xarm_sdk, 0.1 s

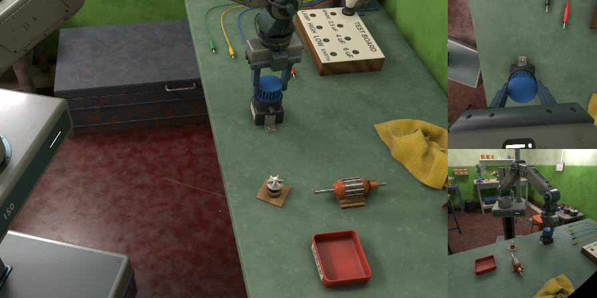R 604 344 90, -1 1 -100, 88 47 0, 57. Camera 684 -536 809, -14 67 -73, 98 22 2
arm.set_servo_cartesian([603.9, 343.7, 89.8, -179.8, -0.5, 118.0])
arm.set_gripper_position(439)

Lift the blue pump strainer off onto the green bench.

arm.set_servo_cartesian([603.4, 343.1, 107.7, -179.8, -0.5, 118.0])
arm.set_gripper_position(348)
